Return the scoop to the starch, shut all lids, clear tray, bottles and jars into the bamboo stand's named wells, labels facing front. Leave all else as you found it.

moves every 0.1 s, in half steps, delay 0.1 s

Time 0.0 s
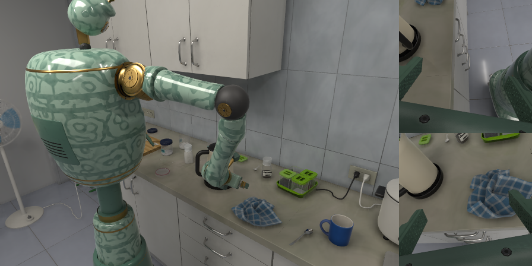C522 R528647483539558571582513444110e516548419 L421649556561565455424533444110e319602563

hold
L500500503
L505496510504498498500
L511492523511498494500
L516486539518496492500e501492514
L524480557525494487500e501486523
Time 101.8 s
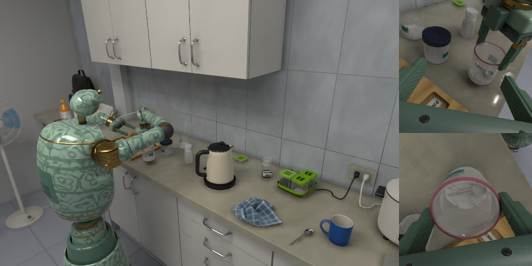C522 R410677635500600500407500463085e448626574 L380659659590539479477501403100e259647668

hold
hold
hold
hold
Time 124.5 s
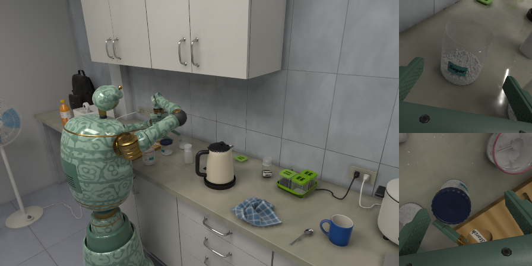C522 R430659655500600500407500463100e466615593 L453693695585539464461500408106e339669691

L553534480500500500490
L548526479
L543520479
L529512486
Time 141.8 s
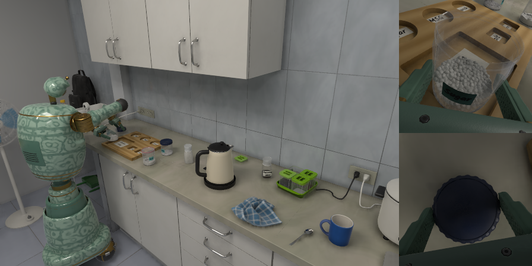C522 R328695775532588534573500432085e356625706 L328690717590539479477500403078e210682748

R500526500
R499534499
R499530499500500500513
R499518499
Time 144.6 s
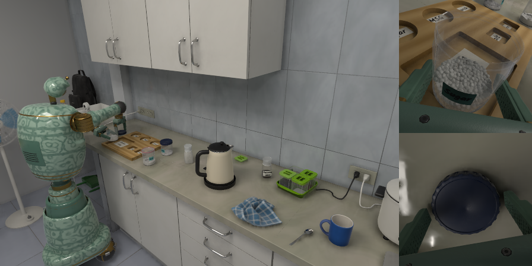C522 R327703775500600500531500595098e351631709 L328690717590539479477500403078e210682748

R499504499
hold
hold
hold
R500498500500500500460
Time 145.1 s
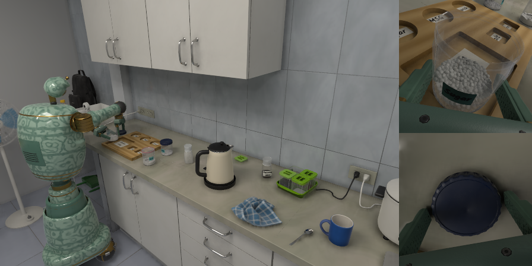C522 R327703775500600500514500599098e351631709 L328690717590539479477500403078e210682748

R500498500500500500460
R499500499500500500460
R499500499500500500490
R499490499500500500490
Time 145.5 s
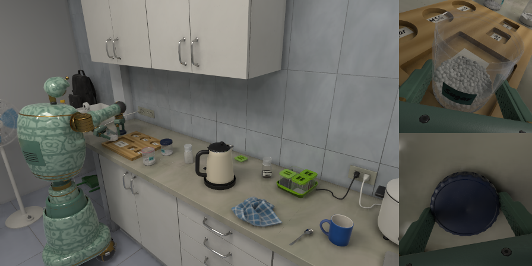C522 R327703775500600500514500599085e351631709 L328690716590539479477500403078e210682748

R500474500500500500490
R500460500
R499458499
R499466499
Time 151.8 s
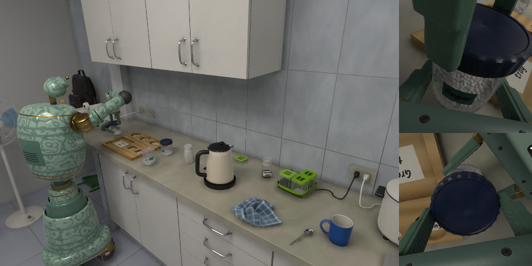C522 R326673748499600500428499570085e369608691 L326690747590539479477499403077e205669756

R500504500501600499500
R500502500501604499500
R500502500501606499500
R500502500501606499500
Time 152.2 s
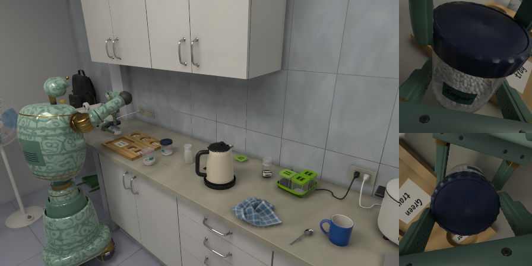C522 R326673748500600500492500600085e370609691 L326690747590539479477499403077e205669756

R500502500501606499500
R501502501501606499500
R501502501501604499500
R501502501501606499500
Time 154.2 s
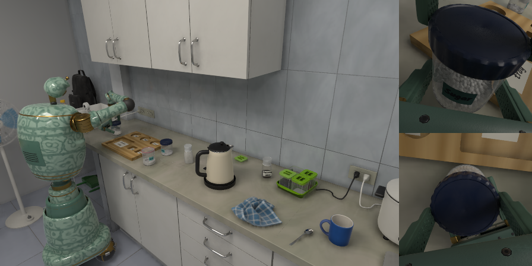C522 R326673748500600500452500412085e372621692 L327690747589539478477499403077e206669757

R503500503501570499500
hold
hold
hold
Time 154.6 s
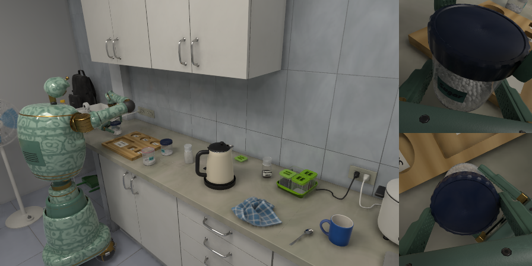C522 R326673748500600500418500443085e372624693 L327690747589540477476499403077e206668757

R500500500500504500512
hold
hold
hold
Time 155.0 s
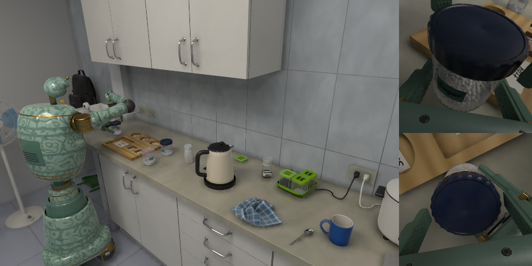C522 R327673748500600500417500444097e372624693 L326690747590539479477500403077e205669757

R500498497499478501500
R500498497499434501500
R500498500500402500500
R499498499500390500500
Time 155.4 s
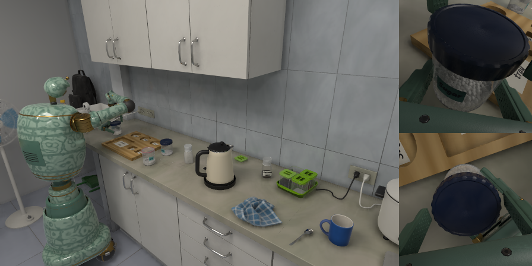C522 R327673748500600499431499428097e372623692 L326690747590539479477500403077e205669757

R499498499501388501500
R499500499501388501500
R500500500500388500500
R500498500500388500500
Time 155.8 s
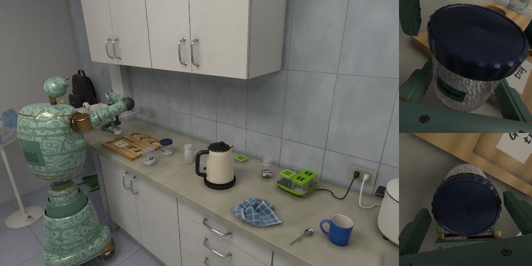C522 R326673748500600500516500401097e371618692 L326690747590539479477500403077e205669757

R499496499500390500500
R500498497500388500500
R501498499500388500500
R500500500501388501500
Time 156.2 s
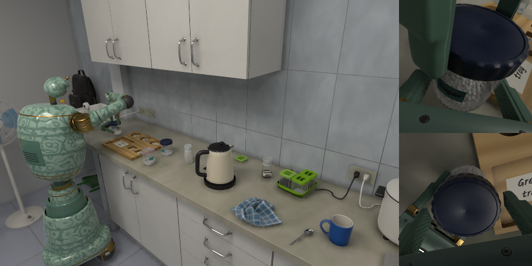C522 R327673748501600500583499444097e371615692 L326690747590539479477500403077e205669757

R499500499501414501500
R499498499500456500500
hold
hold
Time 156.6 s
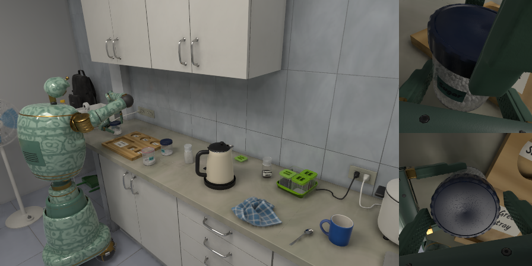C522 R327673748500600500600500490097e371614691 L326690747590539479477500403077e205669757

hold
R500500497500456500500
R500500497500410500500
R500498500500390500500
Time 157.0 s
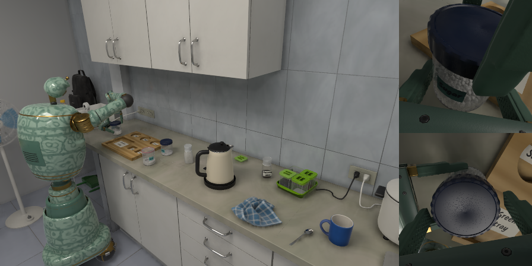C522 R326673748500600500600500502097e371613691 L326690747590539479477500403077e205669757

R500498500499396501500
R499498499500434500500
R499500499500476500500
hold
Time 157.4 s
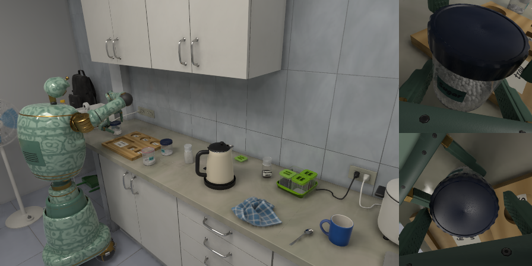C522 R326673748500600500575500566097e370611691 L326690747590539479477500403077e205669757

R501498499500500500460
R501498499500500500460
R500498500500502500460
R500498500500502500490
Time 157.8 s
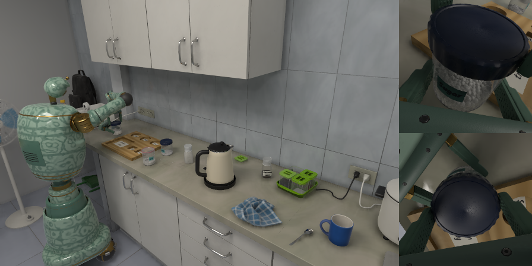C522 R326673748500600500575500567085e370611691 L327690747590539479478500403077e205669757

R500498500503500500490
R500498500503500500490
hold
hold
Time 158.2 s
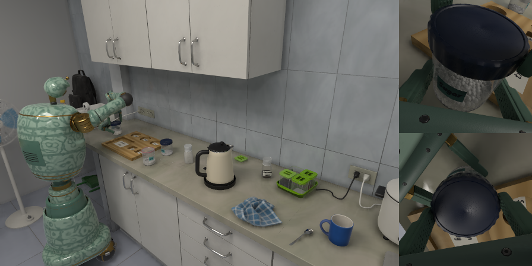C522 R326673748500600500575500566085e370611691 L326690747590539479477500403077e205669757

hold
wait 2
R500500500500506500500
R500500500500530500500
R501498501501558499500
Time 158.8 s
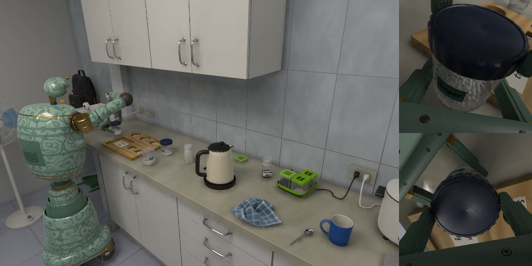C522 R326673748500600499576501565085e370612691 L326690747589539478476499403077e205668757

R503498503501574499500
R503500503501576499500 L499500501503494497490
R501498501503552500500 L500500503503492497490
R499498501501524501500 L500500503504492498490
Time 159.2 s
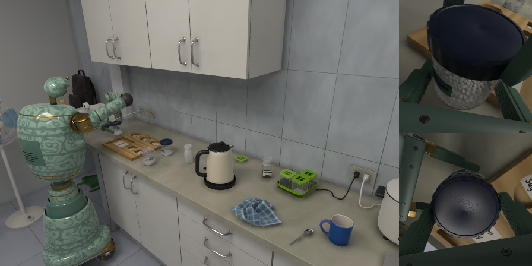C522 R326673748501600500597499526085e370613691 L326690746589539476475499403077e205669757

L500500503503494500500
R501498501
hold
hold
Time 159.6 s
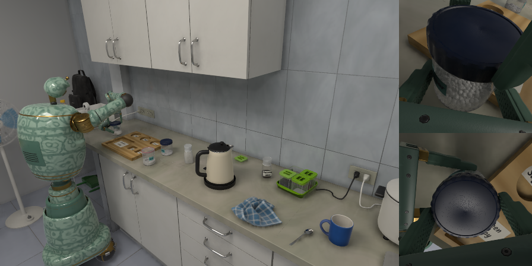C522 R326673748500600500597500523085e370613691 L326690747589539477475499403077e206668757

hold
R501498501501512501500
R501498501500536500500
R501498501500564500500 L500498503503494497500
R499498501501578501500 L499500504
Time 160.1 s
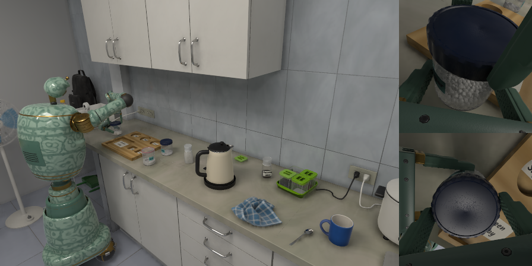C522 R327673748501600499599499511086e370613691 L326690746589539476474499403078e206668757

R497498500501578501500
R493498499502552504500
R490498499500526506500
hold
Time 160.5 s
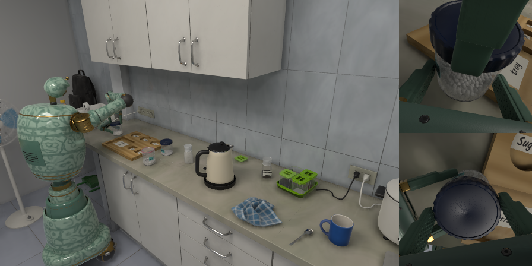C522 R328673748504600500596497472085e370614692 L325690746589539476474500403076e204668757

hold
R491500498500508508500 L509498505500492500524
hold
hold
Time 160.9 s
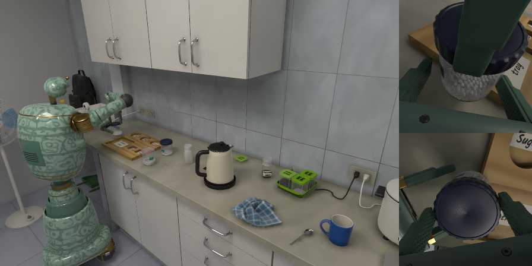C522 R327673748501600500595499469085e371614692 L326690747589539477475500403100e205668757

hold
R497498497500492500500 L495496503
R497498497500458500500 L461482511
R499498499500422500500 L426466517
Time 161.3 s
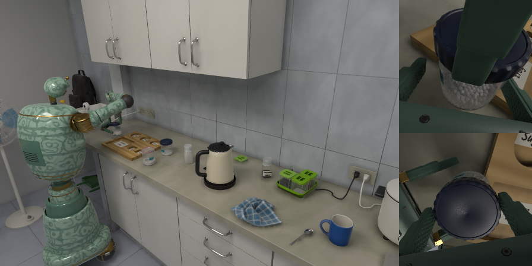C522 R326674748500600500596500473085e371615691 L325689747590539479477500403100e205669757

R499496499500406500500 L410456519e412466505
R499496499500408500500 L417446517
R501498501500428500500 L448424510
R502500507500450500500 L480412501
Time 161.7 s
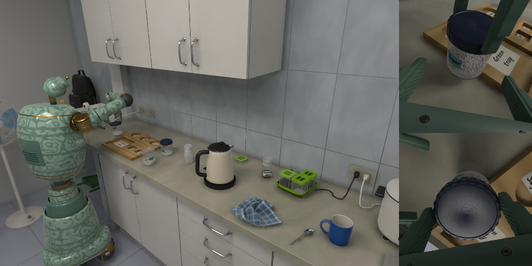C522 R326673748500600500593500537085e370613691 L308680751590539480478500402100e189662758

R502500515500462500500 L497438497
R503500524500464500500 L500476497
R502500531500464500500
R501500535500464500500 L500498500
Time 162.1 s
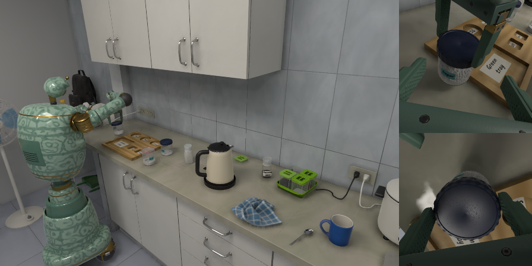C522 R327674752500600500578500563085e368612693 L307669751590539479478500403100e187656759

R502500537500464500500 L500498500
R504500538501464499500
R504502538503464500500
R501502538501466501500
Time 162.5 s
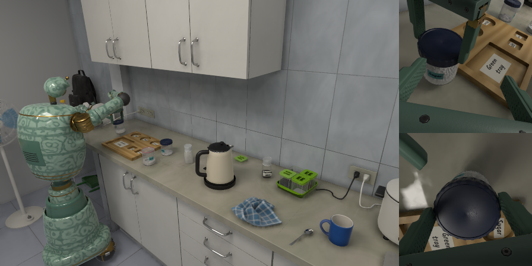C522 R328674761500600500558500581085e363612698 L307669751590539479478500403100e187656759

R502500537500466500500
R502500537500464500500
R502500537501464499500
R503502535501466499500
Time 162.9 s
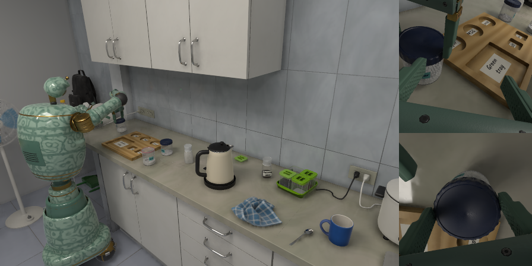C522 R328675769499600500535501594085e358614702 L307669751590539479478500403100e187656759

R501500523500478500500
hold
hold
hold
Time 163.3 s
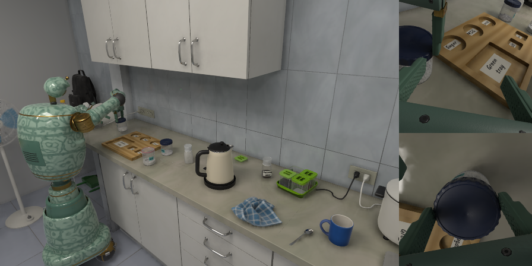C522 R328675773500600500523500597085e353615705 L307669751590539479478500403100e187656759

hold
hold
R496516499496500507500
R493532499491500513500
R494534497492500512500
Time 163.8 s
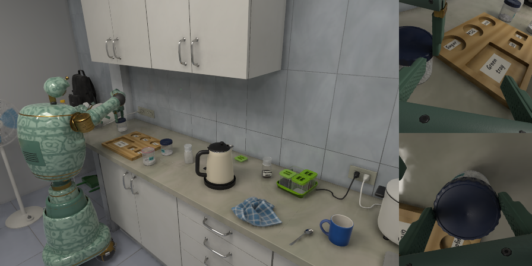C522 R328676773498600499523502597085e353616706 L307669751590539479478500403100e187656759

R499524499
R499510499
hold
hold
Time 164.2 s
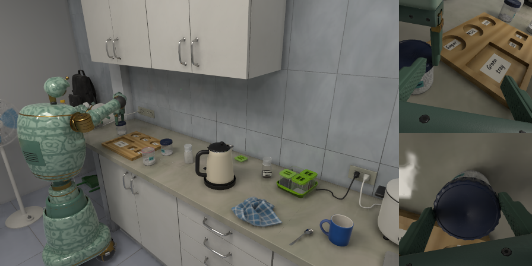C522 R327682773492600495523506597085e353620707 L307669751590539479478500403100e187656759

hold
hold
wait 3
R499496499500500500515 L458490511502494510500
R501490499 L418480523504488520500
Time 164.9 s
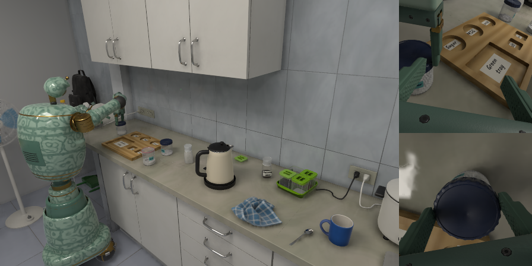C522 R328682773492600495523506597092e353620707 L305669752589542481479500402100e184655759

R503456497 L397476528503486524500
R505422491 L398478527503486527500
R511412472 L399478525503486527500
R518420449 L398476527503486527496
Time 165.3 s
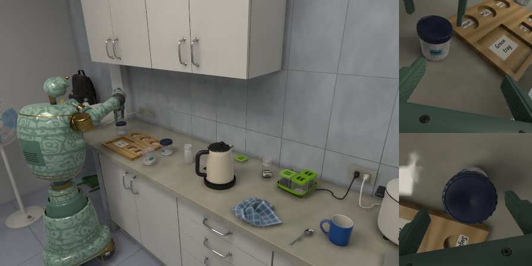C522 R329669771493600495523506597100e354612704 L283664759582557491490499401100e168644755

R520428432 L397476528503486527500
R520434427 L398476527503486527488
R520436424 L395476527503486527500
R521436422 L395476527503484527488
